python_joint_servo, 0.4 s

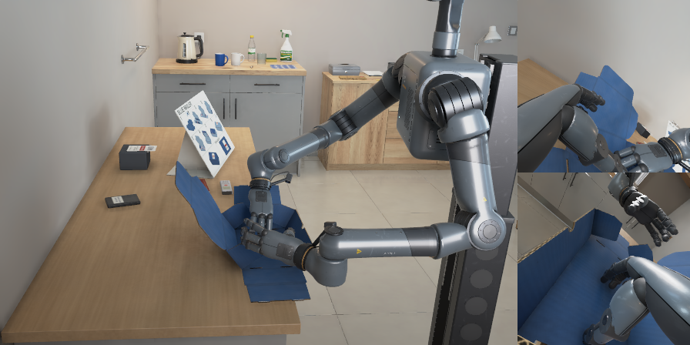R joints 37 29 -57 88 73 -57 -52, 500 23 818, 6 2 -100, -14 99 1, 79, tips 17 -2 123, 28 93 125, 6 94 125, -17 94 121. L joints -22 13 9 108 108 -46 -14, 471 203 929, 32 -94 -12, -94 -29 -18, 96, tips 17 13 122, 29 -106 123, 6 -107 125, -18 -107 121. Torso joints 737. Base. Camera 384 1426 1519, 9 -94 -34, -99 -10 3
right.servo_j([0.650, 0.499, -0.992, 1.533, 1.275, -0.988, -0.907])
right.gripper.move(0.079)
right.move_thumb(0.017, -0.002, 0.123)
right.move_index(0.028, 0.093, 0.125)
right.move_middle(0.006, 0.094, 0.125)
right.move_ring(-0.017, 0.094, 0.121)
left.servo_j([-0.376, 0.220, 0.160, 1.889, 1.883, -0.801, -0.244])
left.gripper.move(0.096)
left.move_thumb(0.017, 0.013, 0.122)
left.move_index(0.029, -0.106, 0.123)
left.move_middle(0.006, -0.107, 0.125)
left.move_ring(-0.018, -0.107, 0.121)
torso.move(0.737)
base.move(0.000, 0.000, 0.000)

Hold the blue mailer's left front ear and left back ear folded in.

right.servo_j([0.645, 0.485, -1.001, 1.493, 1.281, -0.975, -0.938])
right.gripper.move(0.077)
right.move_thumb(0.017, 0.001, 0.123)
right.move_index(0.028, 0.094, 0.125)
left.servo_j([-0.322, 0.260, 0.056, 1.845, 1.811, -0.709, -0.096])
left.move_index(0.030, -0.106, 0.124)
